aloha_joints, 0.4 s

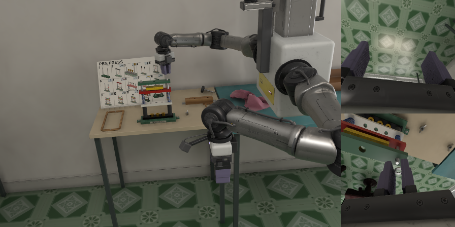R joints 70 71 -61 98 -95 101 -96, 488 -474 1046, 0 0 -100, -86 -51 0, 14. L joints 66 89 -62 130 92 -93 41, 341 420 1049, 0 0 -100, 0 -100 0, 94. Torso joints 343. Base. Camera 457 1200 1628, 1 -89 -45, -100 2 -8
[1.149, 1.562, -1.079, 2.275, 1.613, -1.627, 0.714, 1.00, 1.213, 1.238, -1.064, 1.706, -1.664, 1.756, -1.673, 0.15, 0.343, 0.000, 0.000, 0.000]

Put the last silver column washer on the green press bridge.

[1.149, 1.562, -1.079, 2.275, 1.614, -1.627, 0.714, 1.00, 1.198, 1.229, -1.072, 1.701, -1.676, 1.735, -1.670, 0.00, 0.343, 0.000, 0.000, 0.000]
